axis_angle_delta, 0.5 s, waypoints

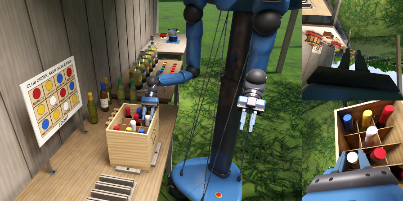R 490 -144 238, 55 44 -71, 62 -78 0, 34. L 443 391 433, 71 34 -62, -43 90 -1, 20. Base. Camera 1138 699 922, -55 -69 -47, -77 63 -2

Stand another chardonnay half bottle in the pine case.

right position: -0.1 0.0 2.3; rotation: 0.11 0.98 0.16 0.1; gripper: 3.5
left position: 0.0 0.0 0.0
base: 0.0 0.0 0.0
